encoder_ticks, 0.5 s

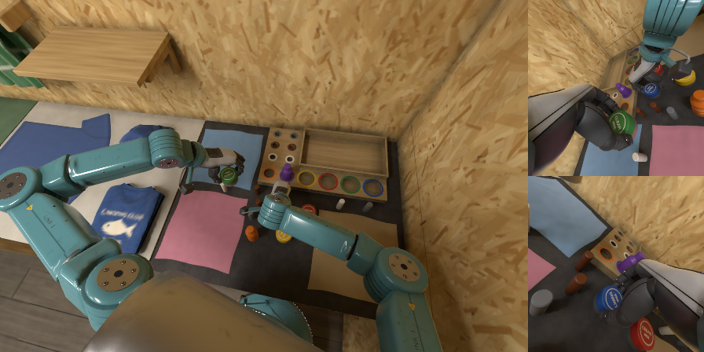R joints 75 -10 -92 83 30 -83 82, 454 157 38, 0 0 -100, 97 24 0, 44, tips 15 16 124, 21 76 125, 3 75 125. L joints 66 89 -58 133 79 -54 16, 411 303 167, 0 0 -100, -86 52 0, 44, tips 16 -16 124, 21 -75 125, 4 -76 125. Torso joints 270. Base. Camera 189 11 781, 38 28 -88, 50 -86 -6
2904,1938,1000,2987,2387,1106,2977,44,15,16,124,21,76,125,3,75,125,2802,3062,1386,3566,2947,1436,2233,44,16,-16,124,21,-75,125,4,-76,125,270,0,0,2048

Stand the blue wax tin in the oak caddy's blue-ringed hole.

2956,1939,1060,3035,2435,1037,2955,30,16,32,122,20,66,123,4,69,124,2801,3062,1385,3566,2946,1436,2233,29,16,-33,122,21,-64,123,4,-69,123,270,0,0,2048
